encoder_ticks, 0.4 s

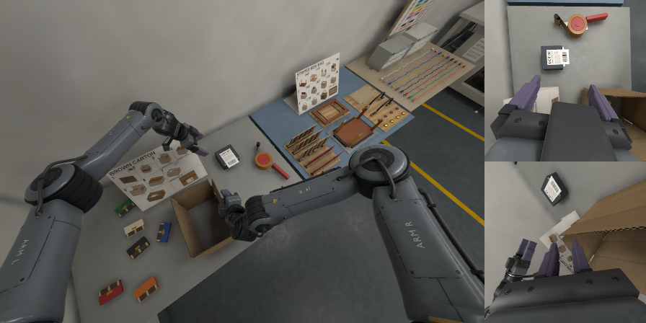R joints 81 11 -123 113 -25 -63 66, 416 70 350, 64 37 -67, -73 4 -68, 26. L joints 71 28 -80 51 -62 8 40, 657 183 353, 16 -44 -89, -94 -35 0, 94. Torso joints 760. Base. Head 0 63. Camera 223 0 1033, 45 0 -89, 0 -100 0
2968,2177,645,3332,1768,1336,2803,26,2855,2365,1140,2626,1342,2136,2499,94,760,0,0,2048,2047,2766

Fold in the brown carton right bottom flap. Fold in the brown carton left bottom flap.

2967,2176,644,3333,1767,1334,2804,26,2853,2368,1141,2632,1342,2134,2502,94,760,-25,-2,2060,2047,2766
